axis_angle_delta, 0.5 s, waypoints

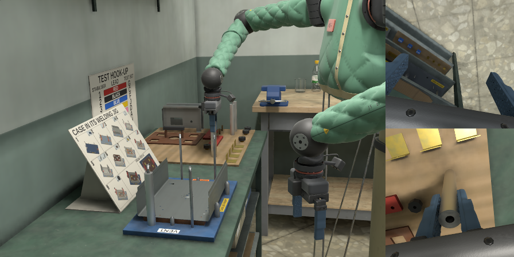R 490 -384 133, 0 0 -100, 43 90 0, 22. L 453 456 101, 0 0 -100, 0 100 0, 110. Base. Camera 871 1358 583, -16 -96 -24, -98 18 -4

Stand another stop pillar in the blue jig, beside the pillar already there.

right position: 0.2 0.6 4.8; rotation: 0.42 -0.88 0.22 0.1; gripper: 0.0
left position: 0.0 0.0 0.0
base: 0.0 0.0 0.0
